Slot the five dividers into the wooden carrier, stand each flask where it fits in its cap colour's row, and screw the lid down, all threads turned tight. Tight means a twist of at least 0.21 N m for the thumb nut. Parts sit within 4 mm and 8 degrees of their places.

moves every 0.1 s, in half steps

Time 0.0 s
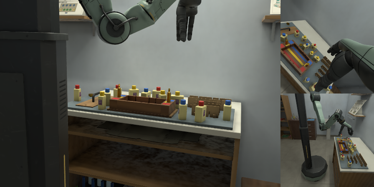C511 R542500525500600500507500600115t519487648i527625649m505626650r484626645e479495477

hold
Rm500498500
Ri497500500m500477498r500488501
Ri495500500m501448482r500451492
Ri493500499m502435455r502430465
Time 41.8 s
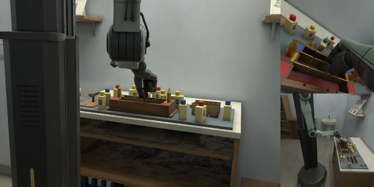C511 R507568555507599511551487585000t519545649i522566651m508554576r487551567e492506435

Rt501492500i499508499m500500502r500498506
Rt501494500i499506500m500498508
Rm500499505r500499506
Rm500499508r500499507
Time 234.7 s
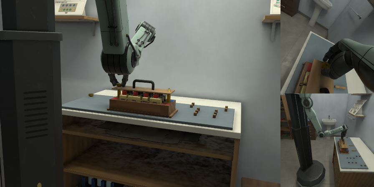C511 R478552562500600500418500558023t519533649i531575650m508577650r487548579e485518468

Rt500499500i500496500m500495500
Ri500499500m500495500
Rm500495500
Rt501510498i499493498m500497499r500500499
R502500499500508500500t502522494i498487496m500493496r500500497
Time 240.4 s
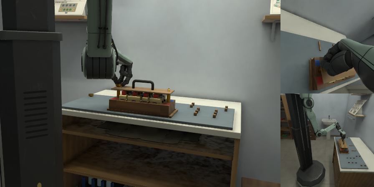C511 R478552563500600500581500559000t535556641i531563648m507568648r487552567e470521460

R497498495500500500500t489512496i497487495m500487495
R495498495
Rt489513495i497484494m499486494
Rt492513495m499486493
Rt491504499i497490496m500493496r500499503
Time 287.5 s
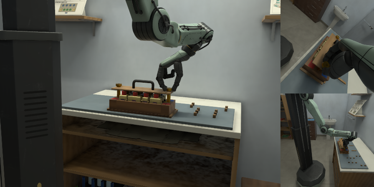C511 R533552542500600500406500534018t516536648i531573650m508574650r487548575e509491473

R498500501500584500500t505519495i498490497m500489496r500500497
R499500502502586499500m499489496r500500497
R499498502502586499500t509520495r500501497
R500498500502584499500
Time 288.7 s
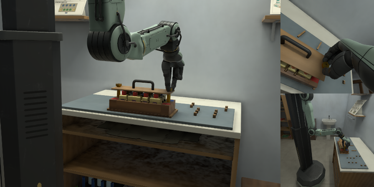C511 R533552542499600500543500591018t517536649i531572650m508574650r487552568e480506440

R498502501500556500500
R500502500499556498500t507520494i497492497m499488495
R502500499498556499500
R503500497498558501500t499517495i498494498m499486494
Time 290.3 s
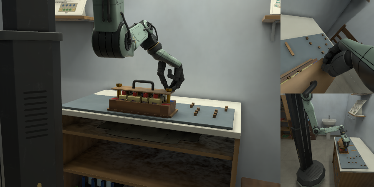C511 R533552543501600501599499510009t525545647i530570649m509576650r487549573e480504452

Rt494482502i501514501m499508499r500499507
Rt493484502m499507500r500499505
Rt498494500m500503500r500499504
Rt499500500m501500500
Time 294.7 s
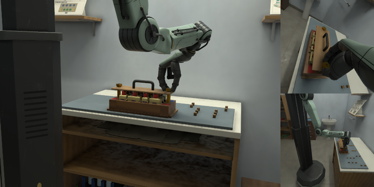C511 R533552540499600500431500572019t518534648i531572649m508573650r487548577e500499459

R502500499502530499500t504526492i498488496m499486494r500500496
R501498502499530498500t505528490i497487495m499484493r500500497
R502500501499530498500t506530489i497486495m499483492r500500497
R502500501502530499500r500500497
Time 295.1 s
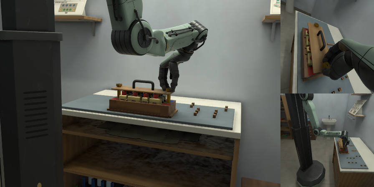C511 R533552539500600500449500586017t516536648i531570649m508574650r487548573e495502454

R502498501502530499500r500501497
R502498501500522500500
R504498501500510500500t510529490r500501497
hold
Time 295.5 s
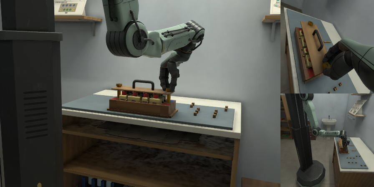C511 R532552539499600500460499592017t514536648i531570649m508574650r487550570e492503450

hold
R504500501499514498500t511529489m499482491r500501498
R505500503499526498500
R504498501500530500500
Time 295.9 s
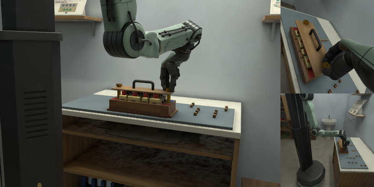C511 R533552540500600500471500596017t515536647i531570649m509573650r487550567e490504449

R504498501500528500500t512529489i497487494r499501500
R504498499499518498500
Rt514530489
hold
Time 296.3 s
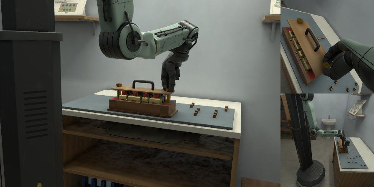C511 R533552540500600500481500598017t514536647i531571649m509574650r486551568e487505446

hold
R502498499500512500500t515529489
R502498499500522500500
R502498499500524500500
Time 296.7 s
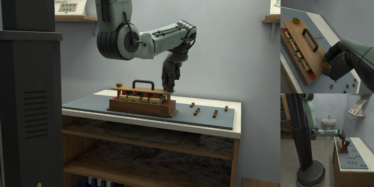C511 R533552540499600500491500600017t515536647i531571649m509574650r486551568e486505445

R502498499500522500500
R502498499499516498500t516530489i497486495m497481491
hold
hold
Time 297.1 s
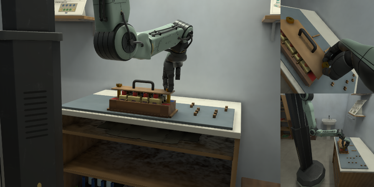C511 R533552540500600500499500600016t516536647i532571649m506571649r486551568e484505443

Rt516530489i496484494m500486493
Rt512523493i497488495m501490495
R500500500500502500500t504508499i499496499m500497499
Rt499500500i500501500m499500500
Rt500499500m499500500
Ri500501500m500501500
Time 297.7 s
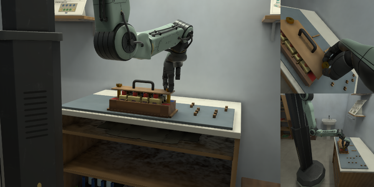C511 R533552540500600500499500600020t515534648i532573650m506572649r486551568e484505443

Rt501500500i500501500
Rt501498500i500503500m500503500
Rt502494500i500509500m501509500r500499503
Rt504492500i499511500m501511500r501498507
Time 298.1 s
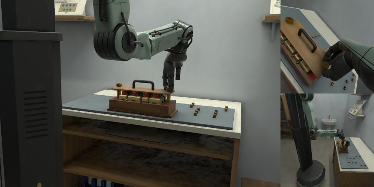C511 R533552540500600500500500600030t517530648i532579650m506578649r486551569e484505443

Rt503496500i499507500m502508500r501497508
Rt502500500r501498508
hold
Rr500500503
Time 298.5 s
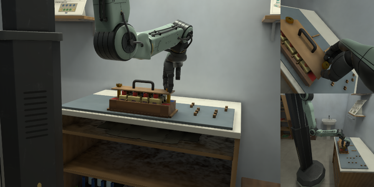C511 R533552540500600500500500600037t519528648i531584650m508584649r487548579e484505443

hold
R499496498r500500501
R499482498
R500464500
R500444500
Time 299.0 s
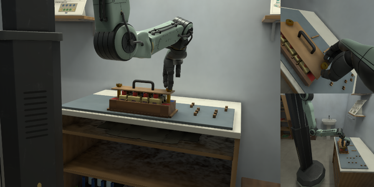C511 R533548540500600500500500600036t519528648i531584650m508584649r487548579e484505443

R497430495
R485426475
R471428454
R460436436
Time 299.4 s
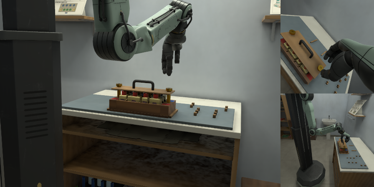C511 R530532534501600501500499600036t519528648i531584650m508584649r487548579e483506442

R456444429
R460454436
R467464447
R475474459
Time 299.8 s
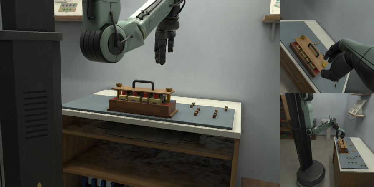C511 R521521520501600501500499600036t519528648i531584650m508584649r487548579e476506433

R482482470
R490490484
hold
R500500500
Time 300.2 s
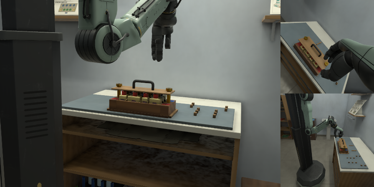C511 R518519516500600500500500600036t519528648i531584650m508584649r487548579e474506431

hold
hold
hold
hold
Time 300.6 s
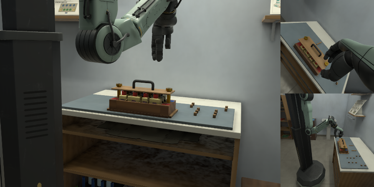C511 R518519516500600500500500600036t519528648i531584650m508584649r487548579e475506432

hold
hold
hold
hold
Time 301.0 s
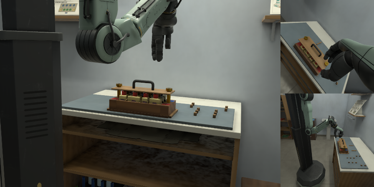C511 R518519516500600500500500600036t519528648i531584650m508584649r487548579e475506432

hold
hold
hold
hold
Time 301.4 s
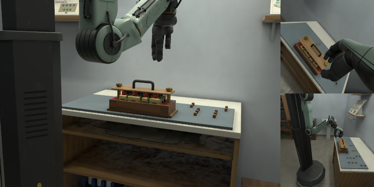C511 R518519516500600500500500600036t519528648i531584650m508584649r487548579e475506432

done
